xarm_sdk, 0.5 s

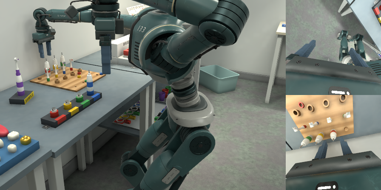R 591 -463 929, 0 0 -100, 51 86 0, 41. L 233 345 1138, 0 0 -100, 0 -100 0, 110. Base. Camera 199 1117 1381, -7 -91 -40, -100 8 1
right.set_servo_cartesian([591.2, -463.0, 929.2, -179.9, 0.1, 149.6])
right.set_gripper_position(320)
left.set_servo_cartesian([233.2, 345.3, 1138.0, 180.0, 0.0, 0.0])
left.set_gripper_position(850)
base.move(0.0, 0.0, 0.0)

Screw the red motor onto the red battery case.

right.set_servo_cartesian([591.0, -463.9, 864.7, -179.9, 0.1, 149.6])
left.set_servo_cartesian([233.4, 345.2, 1137.9, 180.0, 0.0, 0.0])
base.move(-0.1, 0.0, 0.0)
